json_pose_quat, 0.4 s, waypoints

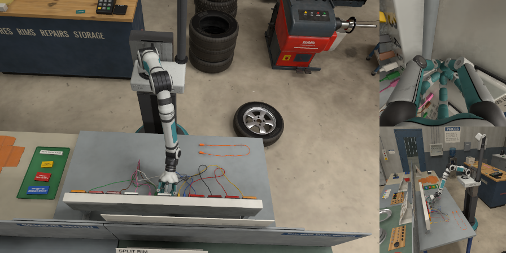R 768 151 1007, 84 -11 -53, 35 -64 69, 10, tips 0 -20 145, 9 -9 141, 6 4 140, -6 11 142, -17 3 144. Base. Camera 1194 247 2393, -55 1 -84, -4 100 4
{"arm": {"position": [0.768, 0.151, 1.007], "rotation": [0.248, 0.804, 0.344, 0.417], "gripper": 0.010, "thumb": [0.000, -0.020, 0.145], "index": [0.009, -0.009, 0.141], "middle": [0.006, 0.004, 0.140], "ring": [-0.006, 0.011, 0.142], "little": [-0.017, 0.003, 0.144]}, "base": [0.000, 0.000, 0.000]}

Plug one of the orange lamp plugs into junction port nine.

{"arm": {"position": [0.712, 0.155, 1.024], "rotation": [0.266, 0.825, 0.303, 0.396], "gripper": 0.047, "thumb": [0.000, -0.033, 0.146], "index": [0.030, -0.011, 0.147], "middle": [0.019, 0.025, 0.146], "ring": [-0.018, 0.026, 0.147], "little": [-0.031, -0.009, 0.147]}}
